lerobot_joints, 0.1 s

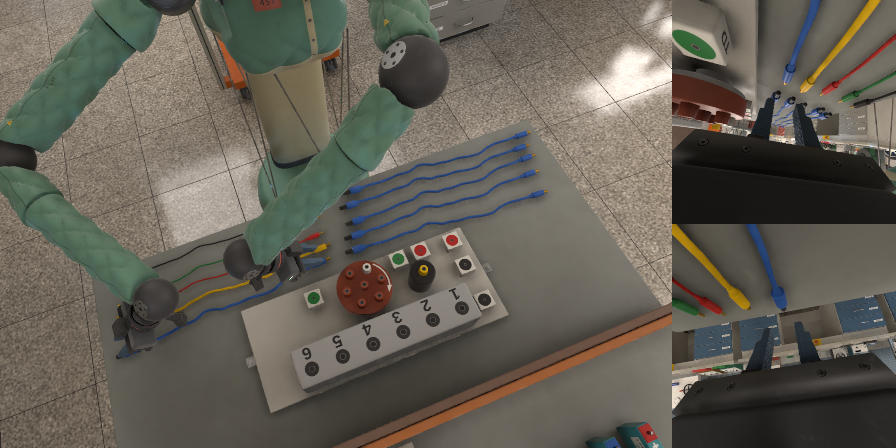R joints 43 66 -56 104 -150 106 -65, 710 -634 928, 6 -71 -70, 100 8 0, 30. L joints 100 -11 -128 82 -72 97 -1, 668 -147 927, -6 70 -71, -100 -8 0, 27. Torso joints 756. Base. Camera 1082 -183 1952, -42 10 -90, 35 93 -6
{"right_j1.pos": 43.3, "right_j2.pos": 66.1, "right_j3.pos": -55.8, "right_j4.pos": 104.2, "right_j5.pos": -150.0, "right_j6.pos": 105.9, "right_j7.pos": -65.2, "right_grip.pos": 27, "left_j1.pos": 100.4, "left_j2.pos": -11.2, "left_j3.pos": -128.5, "left_j4.pos": 82.5, "left_j5.pos": -72.3, "left_j6.pos": 96.9, "left_j7.pos": -1.1, "left_grip.pos": 25, "t1.pos": 756.1, "forward.pos": 0.0, "left.pos": 0.0, "turn_left.pos": 0.0}

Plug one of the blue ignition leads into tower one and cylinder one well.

{"right_j1.pos": 42.4, "right_j2.pos": 65.6, "right_j3.pos": -56.4, "right_j4.pos": 103.1, "right_j5.pos": -150.7, "right_j6.pos": 104.5, "right_j7.pos": -64.8, "right_grip.pos": 27, "left_j1.pos": 98.4, "left_j2.pos": -11.5, "left_j3.pos": -128.8, "left_j4.pos": 81.1, "left_j5.pos": -73.8, "left_j6.pos": 97.2, "left_j7.pos": -1.0, "left_grip.pos": 25, "t1.pos": 756.0, "forward.pos": 0.0, "left.pos": 0.0, "turn_left.pos": 0.0}
